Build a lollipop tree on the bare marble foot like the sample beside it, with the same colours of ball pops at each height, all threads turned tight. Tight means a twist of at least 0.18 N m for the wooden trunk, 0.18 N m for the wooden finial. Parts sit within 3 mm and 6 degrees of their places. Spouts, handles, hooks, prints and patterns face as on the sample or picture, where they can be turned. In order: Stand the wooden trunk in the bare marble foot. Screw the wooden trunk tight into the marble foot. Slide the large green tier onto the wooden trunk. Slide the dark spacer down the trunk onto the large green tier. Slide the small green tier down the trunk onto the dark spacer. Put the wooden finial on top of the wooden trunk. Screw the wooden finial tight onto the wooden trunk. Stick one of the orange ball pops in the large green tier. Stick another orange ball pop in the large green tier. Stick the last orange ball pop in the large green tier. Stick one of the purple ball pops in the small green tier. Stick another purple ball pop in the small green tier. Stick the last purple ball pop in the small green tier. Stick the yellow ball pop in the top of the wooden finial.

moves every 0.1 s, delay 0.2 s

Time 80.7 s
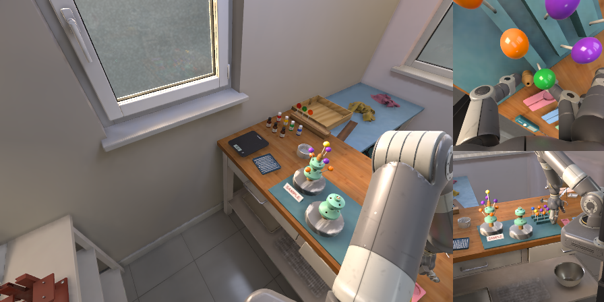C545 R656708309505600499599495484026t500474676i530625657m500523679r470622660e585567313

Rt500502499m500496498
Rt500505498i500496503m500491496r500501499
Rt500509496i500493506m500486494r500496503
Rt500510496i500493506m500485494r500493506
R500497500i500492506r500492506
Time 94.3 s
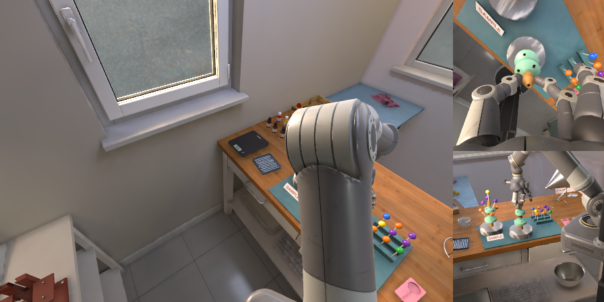C545 R609661357505600499595495470020t500477676i530595676m500520678r470595676e536546303

R499500499500550500500
R499500499500550500500
R500500499500549500500e485527520
R500500499500549500500
R499501500500546500500
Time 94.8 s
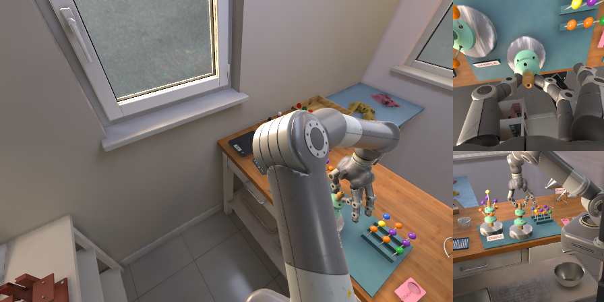C545 R609661357502600496529495404020t500477676i530595676m500520678r470595676e527558313

R499500500500528501500
R499500500500509501500
hold
hold
R499500499500521500500
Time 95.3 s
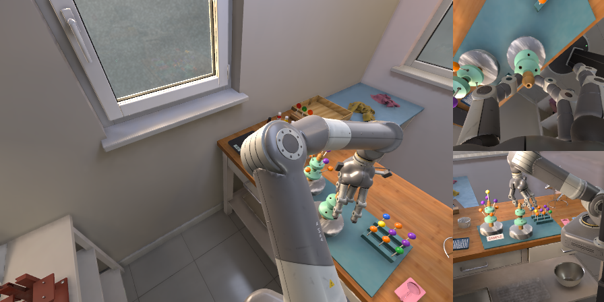C545 R609662357499600496475495403020t500477676i530595676m500520678r470595676e522568320

R499500499500539500500
R499500500499527500500
R499500500500509500500
hold
hold
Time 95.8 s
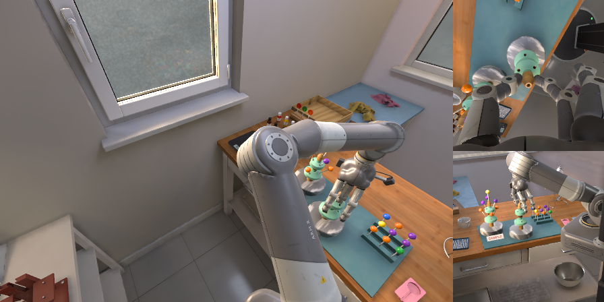C545 R609661357498600496440495420020t500477676i530595676m500520678r470595676e520574323

Rt500507497m500489496
R499500500500495501500t500502499m500496499
R499500500500477501500t500499500m500501500
R499501500500458500500t500498500m500502500
R500500500500450500500t500497500m500503500
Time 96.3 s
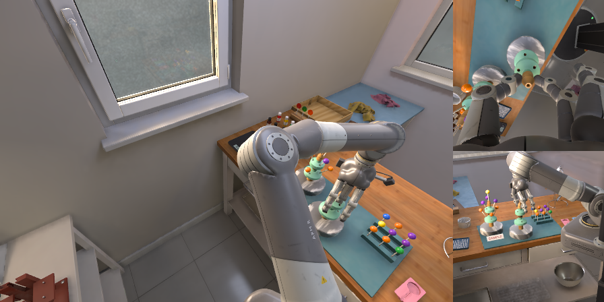C545 R609661357497600496446495416021t500476676i530595676m500520678r470595676e521574323

R500500499500449500500t500496500m500504500
R501499500500449499500t500496500i500514493m500505500r500515492
R500499500500450499500t500498500i500517491r500520489
R499499500500450500500i500521488r500520488
R500500499500450500500i500517488r500516489e514479483
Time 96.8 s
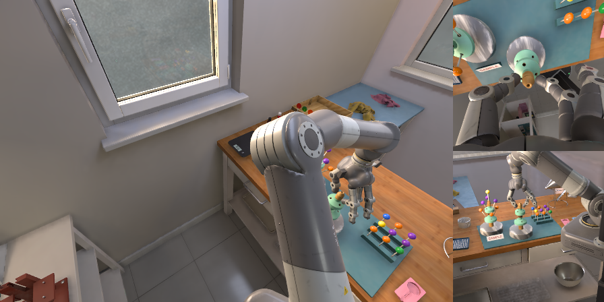C545 R609662357502600495536495407031t500471676i530602673m500525678r470601673e526560315

R501500499500450500500i500512490r500511491
R500500500500451500500r500508493
R500499500500451500500i500505496
R500499500500450500500
R500499500500450500500
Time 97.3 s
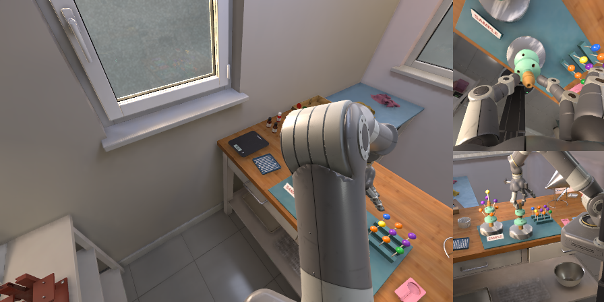C545 R609662357505600499597495477032t500471676i530619662m500527678r470623659e535548305

R500500500500451500500i500505496
R500500500500451500500
R500500499500451500500i500502498e517492488
R500500499500451500500
R500500500500450500500
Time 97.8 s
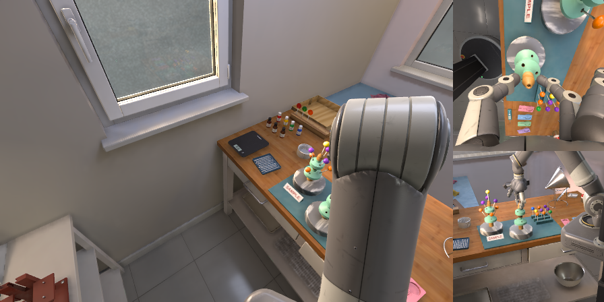C545 R609662357504600503574495567032t500471676i530624657m500527678r470624657e547540296

R501499500500450501500
R501499500500451501500
R500500500500451500500
R500500500500450500500e511499497
R500500500500450500500
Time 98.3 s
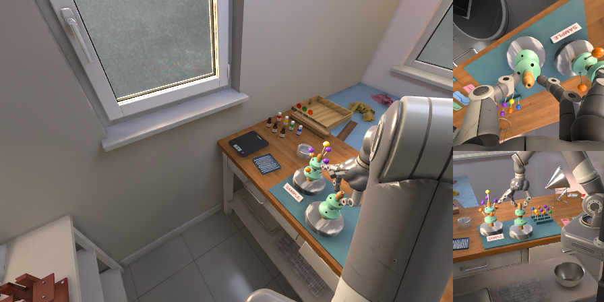C545 R609661357499600505486495599032t500471676i530625657m500527678r470624657e556537290

R500501500500450500500
R501500500500451500500
R500499500500451500500t500505500m500495500
R500500500500450500500t500506500
R500500500500454500500m500495500
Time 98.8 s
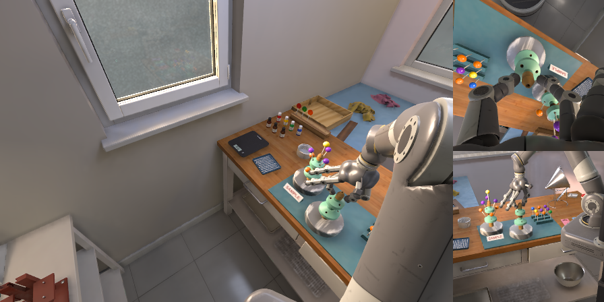C545 R609662357496600502411495545032t500471676i530625657m500527678r470624657e564537289

R500500500500472500500t500501500m500494500
R500500500500491500500t500499500m500495500
Rt500502499m500498499
Rt500507498i500497502m500494497r500498502
R500500500500504500500t500511497i500493506m500490496r500493506
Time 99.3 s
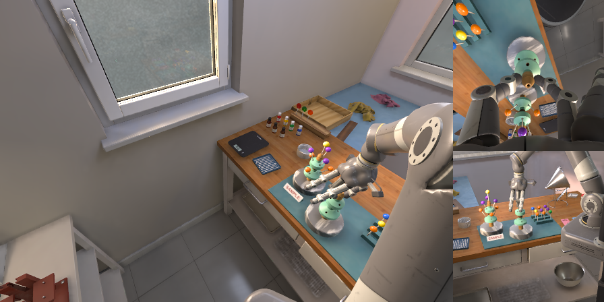C545 R609662357495600500400495492023t500474676i530625657m500520679r470624657e568537287

R500500500500522500500i500493506m500489496
R499500500500541500500t500507498i500492506m500491497r500492506e489500504
R499500500500549500500i500492506r500492506
R499500500500550500500t500506498i500492506m500492497r500492506
R499500500500550500500t500506498i500492505m500493498r500492505
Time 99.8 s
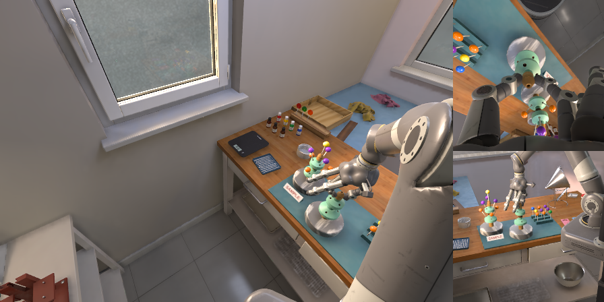C545 R609662357496600502406495534020t500477676i530616664m500520678r470616664e566537288

R500500500500550500500t500505498i500492505r500492505
R500500500500549500500i500492505r500492505
R499500500500550500500i500493504m500493498r500492504e484501506
R500500500500550500500
R500500500500550500500i500498501r500497501
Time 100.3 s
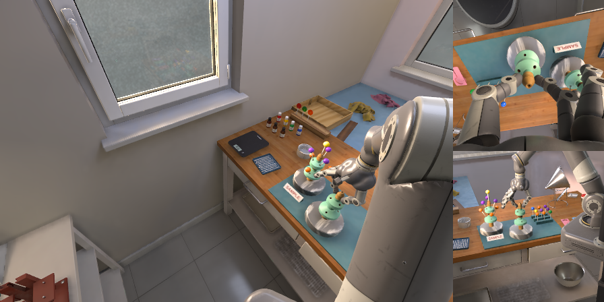C545 R609662357499600505475495597021t500476676i530605672m500521678r470605672e559537290

R500500500500550500500r500501500
R500500500500549500500e481505509
R499500500500549500500
R499500500500550500500
R500500500500550500500
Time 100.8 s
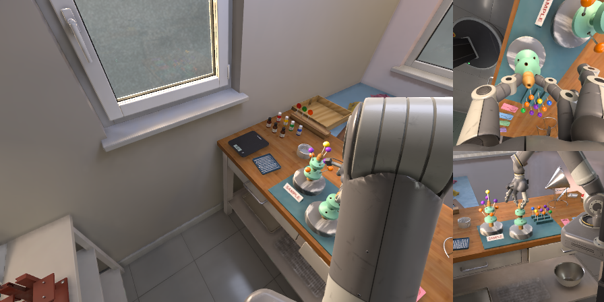C545 R609662357503600504565495576021t500476676i530602673m500521678r470602673e550539294

R500500500500550500500e478512516
R500500500500550500500
R499500500500549500500
R500500499500549500500
R500500499500550500500
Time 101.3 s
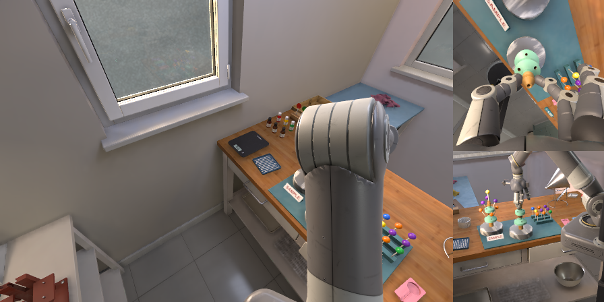C545 R609662357505600500599495489021t500477676i530602673m500521678r470602673e539545302

R500500500499550500500t500504499i500501499r500501499
R500500500500549500500e482525520
R500500499500550500500
R499500499500550500500
R500501500500550500500
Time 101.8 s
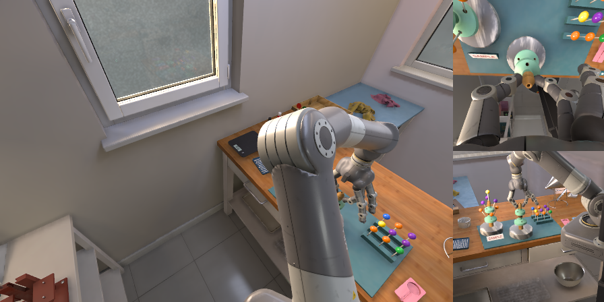C545 R609662357503600496547495412021t500476676i530602673m500521678r470602673e528556312

R500500500500549500500
R500500500500549500500
R500501500500546500500
R500500499500528500500
R500500499500509501500
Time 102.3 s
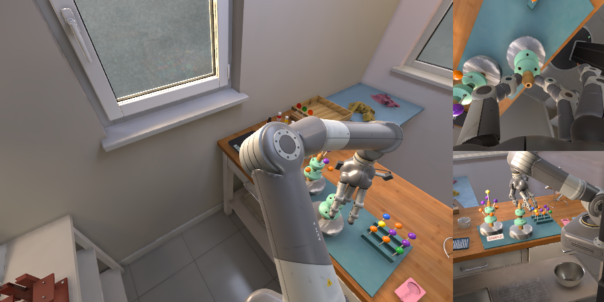C545 R609662357498600496455495411021t500476676i530603672m500520678r470603672e522570321

hold
hold
R499500500t500504499m500495498
R499500500500496500500t500501500m500498500
R500500500500478500500t500499500m500501500
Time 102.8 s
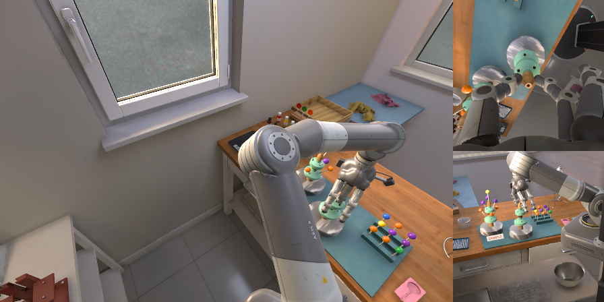C545 R609662357497600496441495420021t500476676i530603672m500520678r470603672e521574323

R500500499500459500500t500498500m500502500
R499500499500451500500t500496500m500503500
R500500500500450500500t500495500m500505500
R500500500500450499500m500504500
R500499500500450499500t500499500i500509495m500503500r500509495e509478484
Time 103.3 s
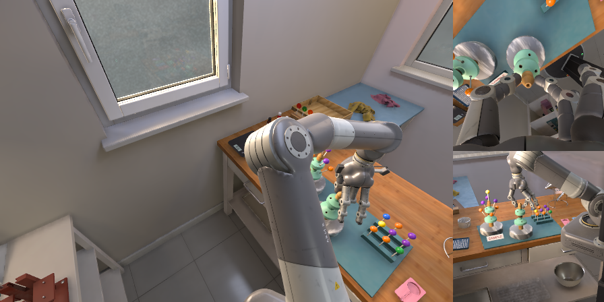C545 R609662357499600495499495400026t500473676i530603672m500523678r470603672e524565318

R499499500500451500500i500514491r500514491
R500500500500451500500i500517488r500517488
R501500499500451500500i500513490r500513490
R500499500500451500500i500509493r500509493
R500499500500450500500i500506496r500506496
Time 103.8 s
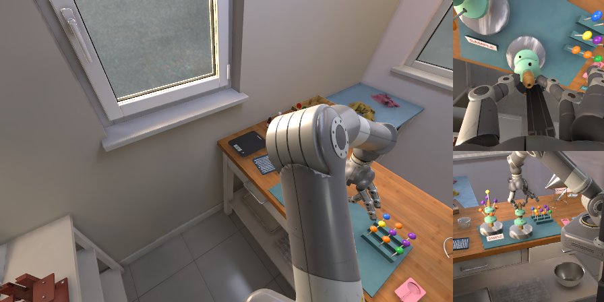C545 R609662357504600497581495442032t500471676i530617663m500526678r470617663e531552309

R500499499500450500500
R500500499500451500500i500501499r500501499
R500500500500451500500e518489486
R500500500500450500500i500502498r500502498
R500500500500450501500i500504496
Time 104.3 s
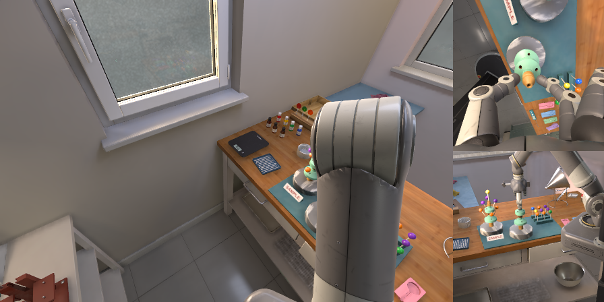C545 R609662357505600502594495534032t500471676i530623659m500526678r470623659e542542299

R501499499500451500500
R501499499500451500500
R499500500500451500500e515497493
R500500501500450500500
R501500500500450500500
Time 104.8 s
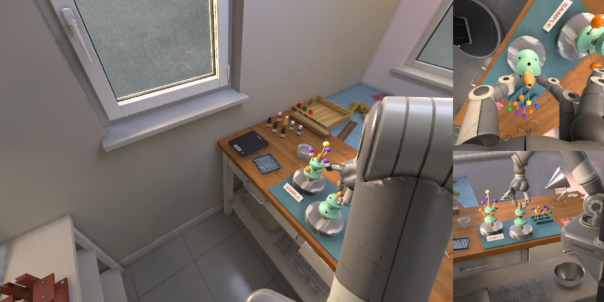C545 R609662357501600505525495597032t500471676i530622659m500526678r470623659e553538292

R501499499500451500500
R500500500500451500500
R500500500499450500500
R500500500499450500500e510502500
R500500500500450500500t500505500i500503497m500495500r500502498
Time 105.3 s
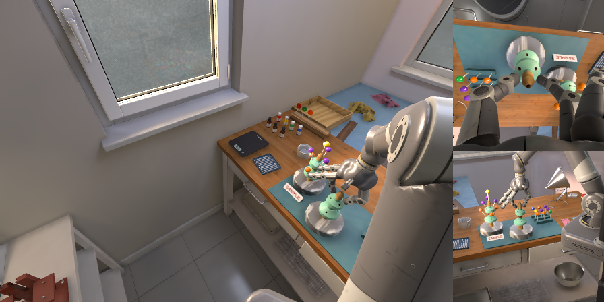C545 R609662357497600504434495575032t500471676i530622659m500526678r470623659e561537289

R500501500500450500500t500506500m500494500
R501500500500454500500t500506500
R500500501500472500500t500501500i500503497m500494500r500502498
R499500501500491500500m500498499
R499500500t500505498i500503497m500494497r500502498
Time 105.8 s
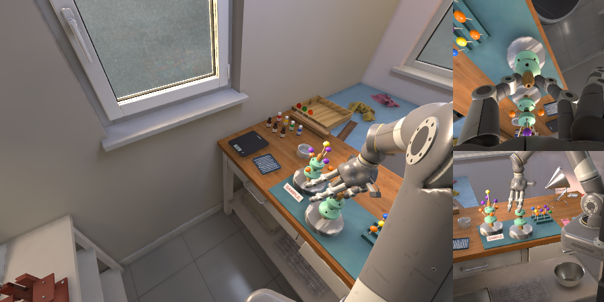C545 R609662357495600500400495495023t500475677i530621660m500522679r470622659e567537288

Rt500510497i500499500m500489496r500499501
R500500500500504500500t500512496i500495504m500487495r500494505
R500499500500522500500t500509497i500493505m500489496r500492507
R499499500500541500500i500494504m500490497r500491507
R499500500500549500500t500507498i500496502m500491498r500492506
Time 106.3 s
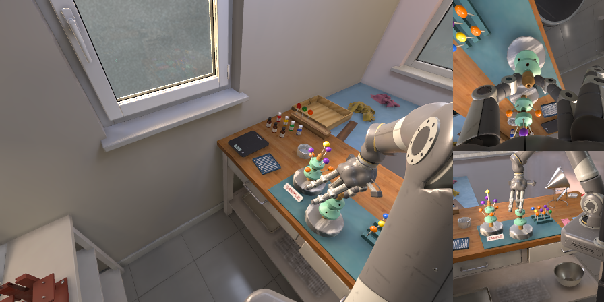C545 R609662357496600500400496499020t500476676i530615665m500520678r470619662e568538288

R500499500500550500500t500506498m500492498e487499503
R500499500500550500500i500503498m500493498
R499500500501550500500
R499500499501550500500i500506496
R499500499500549500500i500506496r500501499e484501506
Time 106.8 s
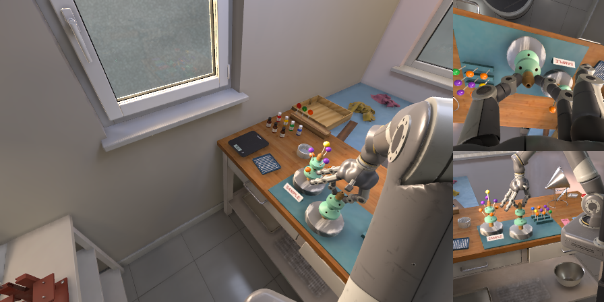C545 R609662357497600504440495580021t500476676i530604673m500520678r470610669e562537289

R500500500500549500500
R499500500500550500500
R500500500500550500500t500505498i500504497r500503498
R500500500500550500500r500505497
R499500500500550500500i500504497e480507512
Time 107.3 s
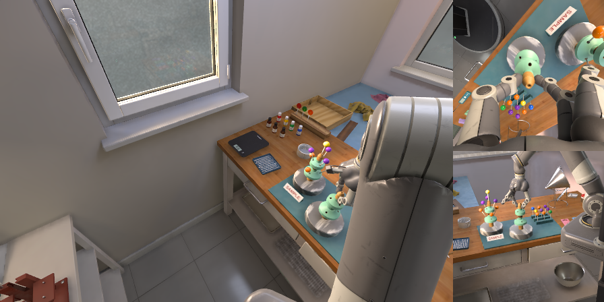C545 R609662357502600505532495595021t500476676i530608670m500521678r470607671e554537292

R499500500500550500500
R500500500500550500500
R500500500500550500500
R499500500500549500500e479514516
R499500500500549500500
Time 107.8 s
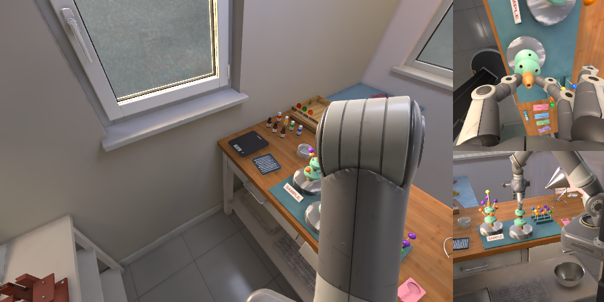C545 R609662357505600502596495527021t500476676i530608670m500521678r470611668e544541298

R500500500500550500500
R500500500500550500500
R500500500500550500500
R500500500500550500500e482523519
R500500500500550500500
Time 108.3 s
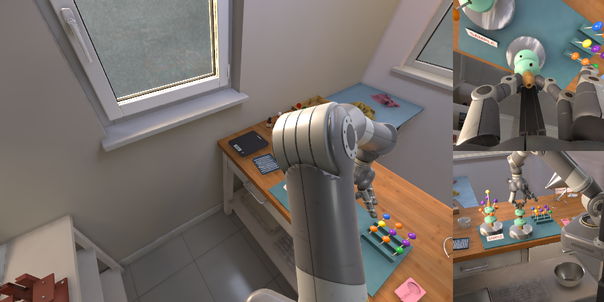C545 R609662357504600497577495436021t500477676i530608670m500521678r470612668e533550307

R500500500500549500500
R501500500500549500500
R501500500500550500500
R501500499500550500500
R501500499500546500500
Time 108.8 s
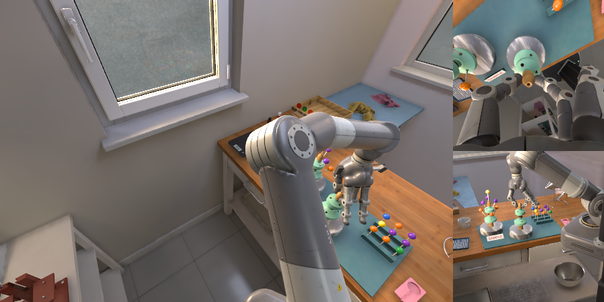C545 R609662357500600495491495401021t500477676i530608670m500521678r470612668e524563317

R502500498500528500500
R503500498500510500500
hold
hold
Rt500503499i500503498m500495498
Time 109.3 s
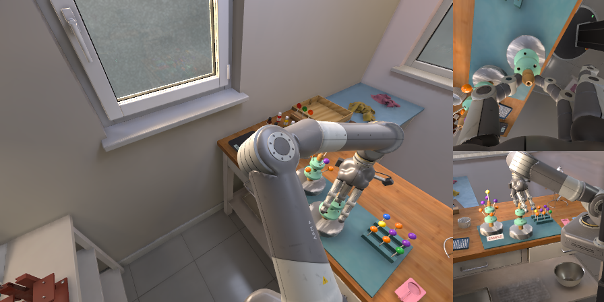C545 R608662357497600496440495420020t500477676i530608670m500520678r470612668e521573322

R502500498500499500500t500501500i500501499m500498500
Rt500499500i500501500m500501500
Rt500498500m500502500
Rt500497500i500501499m500503500
Rt500496500m500504500
R500500499t500494500i500509494m500506500r500506495
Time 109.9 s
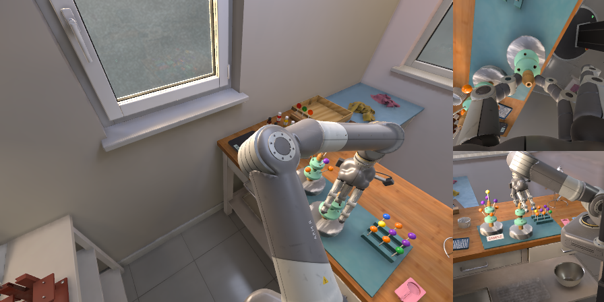C545 R609662357497600496441495420024t500475676i530607671m500522678r470612668e521573323

Rt500497500i500513491m500504500r500509493
Ri500512491r500509493
Rt500501500i500507494m500500499r500508493
R501500499i500506495m500499500
R501500499500493500500i500504496r500503497
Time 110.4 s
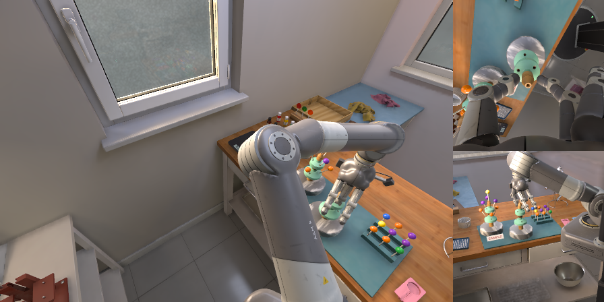C545 R609662357497600496441495420034t500470676i530619662m500527678r470620661e521573322

R500500499500474500500r500505496e504489494
R500500499500457500500
R500500500500450500500i500505496
R500499500500450500500i500503497
R500499500500450500500i500504496
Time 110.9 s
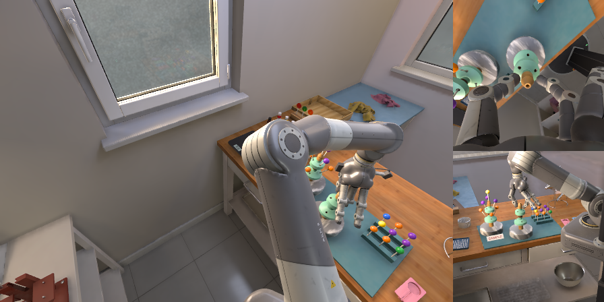C545 R609662356499600495484495401032t500471676i530620661m500526678r470624658e523568320

R499500500500450500500
R499500500500450500500i500501499
R500500499500450500500
R500499499500450500500
R500499500500450500500e515482483
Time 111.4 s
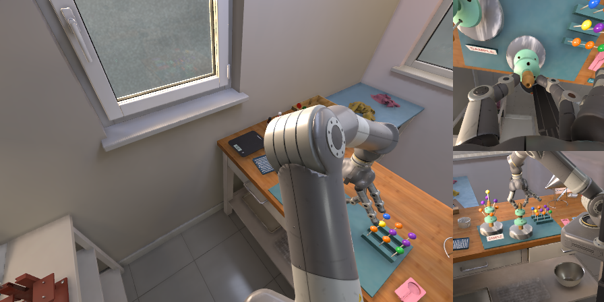C545 R609662356503600496573495432032t500471676i530625657m500526678r470625657e531553310

R500500500500451500500
R500500500500451500500
R500499500501450500500
R500499499501450500500
R500500499500450500500
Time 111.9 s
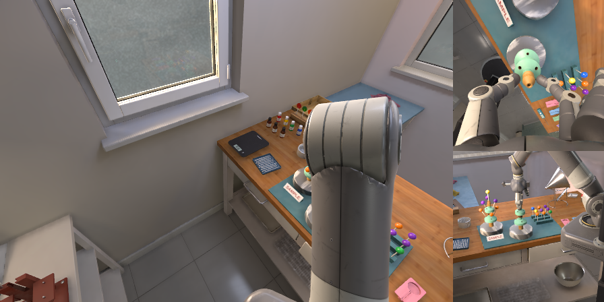C545 R609662356505600501598495522032t500471676i530624657m500526678r470625656e541543300

R500500500500450500500
R501500500500450500500e516495491
R501500500500450500500
R500500500500450500500
R500499500500450500500
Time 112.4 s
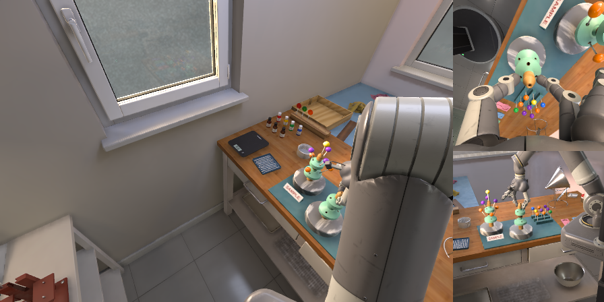C545 R609662356502600505536495593032t500471676i530624657m500526678r470625656e551538293

R501499500500450500500
R501500500500450500500t500505500m500494500
R500501500499450500500
R500500500500456500500t500505500m500494500
R500500500500476500500t500505500m500494500
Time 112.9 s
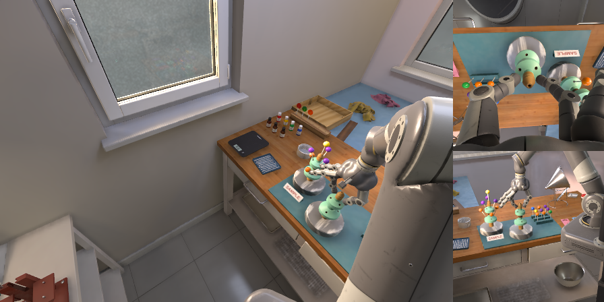C545 R609662357497600504443495582028t500473676i530624657m500524679r470625656e561537289

Rt500501500m500497499r500499500
Rt500504499i500498502m500491497r500497502
Rt500507497i500493506m500486494r500493506
R500500499500507500500t500508497i500493506r500492506e496500503
R500500499500525500500t500507498i500492506m500489496r500492506
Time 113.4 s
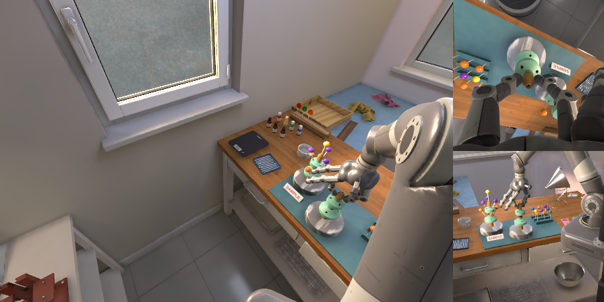C545 R609662357497600503421495561021t500476676i530624658m500520679r470623658e564537288

R500500499500542500500t500505498i500492506m500490496r500492506
R500499500500549500500i500492506m500491497r500492505
R501499500500550500500t500504498i500492505m500492497r500492505
R501500500500549500500i500492505r500492505e484502506
R501500499501549500500t500504499i500492505r500493504
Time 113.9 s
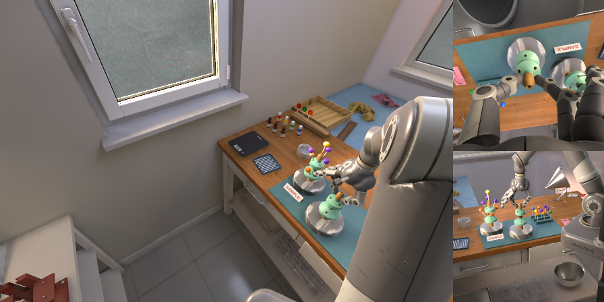C545 R609662357499600504473495596020t500477676i530612667m500520678r470611667e560537290

R500500499500550500500t500503499i500492505
R500500499500550500500m500492497r500495503
R501500499500549500500i500497501e480506511
R500500499500549500500
R499500500500549500500m500493498r500500501
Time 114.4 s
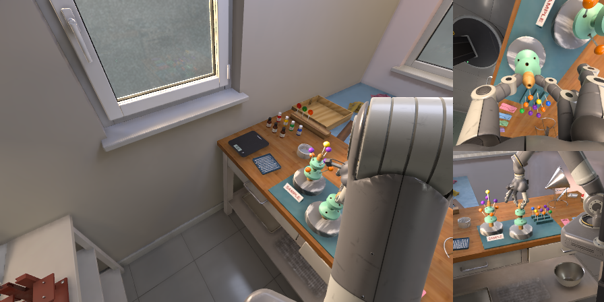C545 R609662356503600504563495577021t500477675i530601674m500521678r470602672e551538293

R499500501500549500500i500501499
R500500500499550500500i500501499r500501500
R500501500500550500500
R500501501500549500500e479517518
R500500501500549500500
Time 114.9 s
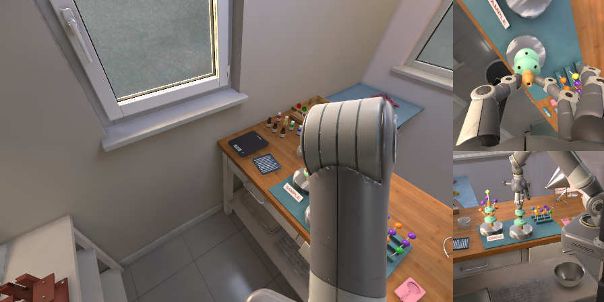C545 R609662356505600499600495492021t500476675i530601673m500520678r470602673e540544301

R500500501500549500500
R501501501500549500500
R501500500500549500500
R501500500500543500500
R501501500500524500500
